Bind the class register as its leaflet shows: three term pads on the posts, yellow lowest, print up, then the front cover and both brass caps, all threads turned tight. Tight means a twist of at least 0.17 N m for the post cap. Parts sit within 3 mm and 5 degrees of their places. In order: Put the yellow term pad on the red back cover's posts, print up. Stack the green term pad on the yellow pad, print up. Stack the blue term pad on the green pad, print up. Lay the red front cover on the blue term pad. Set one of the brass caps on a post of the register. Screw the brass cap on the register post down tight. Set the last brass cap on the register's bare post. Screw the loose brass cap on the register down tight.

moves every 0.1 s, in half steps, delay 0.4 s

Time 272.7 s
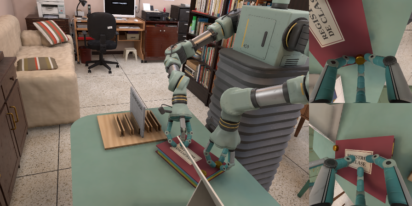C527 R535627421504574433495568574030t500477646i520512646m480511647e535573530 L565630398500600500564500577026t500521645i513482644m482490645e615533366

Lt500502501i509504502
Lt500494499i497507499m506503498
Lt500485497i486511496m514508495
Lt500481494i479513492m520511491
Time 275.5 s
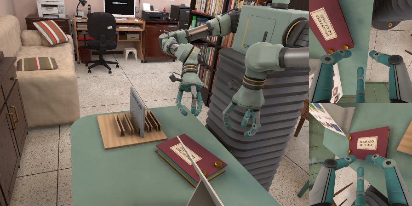C527 R544601436504574433495568574030t500477646i520512646m480512647e526561545 L580599408500600500564500577051t500533647i529483647m471483646e630519363

hold
hold
hold
hold
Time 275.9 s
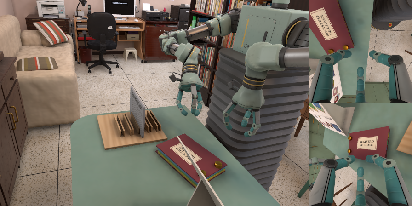C527 R544601436504574433495568574030t500477646i520512646m480512647e526561545 L580599408500600500564500577051t500533647i529483647m471483646e630519363

done
